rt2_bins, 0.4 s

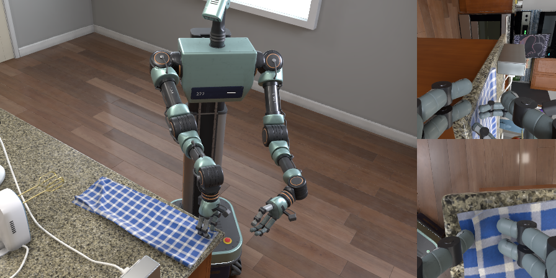R 694 -119 933, 9 2 -100, 71 -70 5, 23, tips 0 -21 145, 12 18 147, -12 19 146. L 726 40 967, 53 -81 -24, 10 -22 97, 28, tips 0 23 145, 12 -22 146, -12 -22 146. Camera 1742 -362 2061, -81 17 -56, 17 98 6

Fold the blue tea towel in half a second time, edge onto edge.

0 126 130 128 128 128 128 236 128 134 126 128 122 126 128 123 126 128 128 128 128 128 128 198 128 128 128 128 128 128 128 128 128
